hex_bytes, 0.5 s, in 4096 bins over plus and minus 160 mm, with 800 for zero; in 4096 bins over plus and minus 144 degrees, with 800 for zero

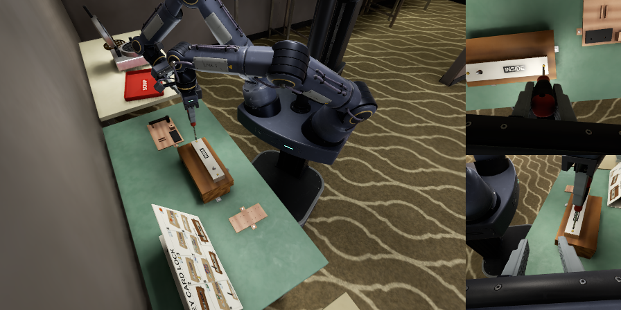R -208 529 809, 67 53 -52, -62 0 -79, 41. L -157 552 660, -1 100 -1, -31 0 95, 26. Base. Camera 783, -1 76 65, 100 1 0

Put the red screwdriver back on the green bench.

800800800800800800A0273674E7EB832857573FCC800800800
